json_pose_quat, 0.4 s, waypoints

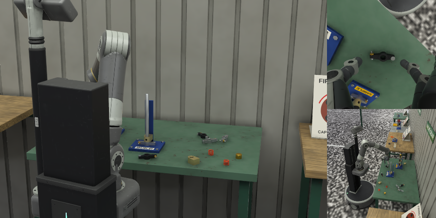R 444 257 62, 2 1 -100, -73 68 -1, 97, tips 0 -61 176, 30 124 157, 0 59 178, -30 125 157. Base. Camera -1255 -839 757, 87 41 -27, 42 -91 1
{"arm": {"position": [0.444, 0.257, 0.062], "rotation": [0.010, -0.399, 0.917, 0.001], "gripper": 0.097, "thumb": [0.000, -0.061, 0.176], "index": [0.030, 0.124, 0.157], "middle": [0.000, 0.059, 0.178], "ring": [-0.030, 0.125, 0.157]}, "base": [0.000, 0.000, 0.000]}

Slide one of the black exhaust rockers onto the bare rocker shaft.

{"arm": {"position": [0.442, 0.262, 0.060], "rotation": [0.002, -0.402, 0.916, 0.001], "ring": [-0.030, 0.125, 0.156]}, "base": [0.000, 0.000, 0.001]}
